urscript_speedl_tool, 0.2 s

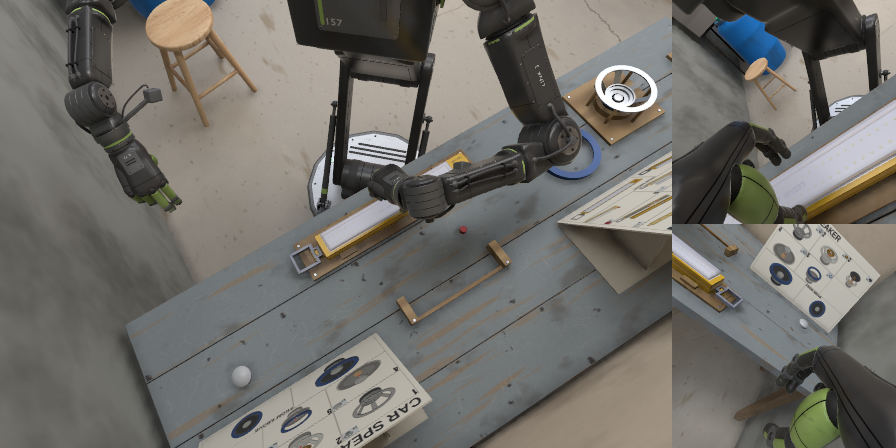R -425 795 403, 1 100 0, 50 0 -87, 42, tips 15 18 124, 23 75 125, 6 75 125, -10 41 66, -21 39 60. L 55 882 414, 0 100 -1, 52 -1 -86, 54, tips 15 -12 124, 24 -81 126, 6 -81 125, -10 -40 64, -22 -40 57. Base. Camera 951, -8 93 37, 100 8 0

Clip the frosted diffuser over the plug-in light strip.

speedl(in_tool([0.000, 0.000, 0.000, 0.00, 0.00, 0.00]), a=5) # right
rq_move(143) # right
set_thumb([0.000, 0.000, 0.000]) # right
set_index([0.000, 0.000, 0.000]) # right
set_middle([0.000, 0.000, 0.000]) # right
set_ring([0.000, 0.000, 0.000]) # right
set_little([0.000, 0.000, 0.000]) # right
speedl(in_tool([-0.008, 0.018, -0.042, 0.00, 0.00, 0.00]), a=5) # left
rq_move(111) # left
set_thumb([0.000, 0.000, 0.000]) # left
set_index([0.000, 0.000, 0.000]) # left
set_middle([0.000, 0.000, 0.000]) # left
set_ring([0.000, 0.001, 0.006]) # left
set_little([-0.001, 0.001, 0.006]) # left
set_base([0.000, 0.000, 0.00])
